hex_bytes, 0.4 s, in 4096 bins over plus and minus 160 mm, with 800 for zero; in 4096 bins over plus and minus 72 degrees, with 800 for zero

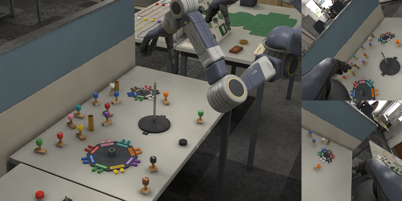R 286 599 1809, 0 100 0, -68 0 73, 96, tips 15 -12 123, 21 106 124, 4 106 125, -13 107 122, -28 104 102. L 39 597 1440, 0 100 0, 68 0 -73, 96, tips 15 12 123, 21 -106 124, 4 -106 125, -13 -107 122, -28 -104 102. Base. Camera 1005, 0 47 88, 100 -1 0

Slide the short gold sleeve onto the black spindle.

8067FB7FE8008008000008008008008008008008008008008008008008008008007FA805801800800800000800800800800800800800800800800800800800800800B99C2F8BE
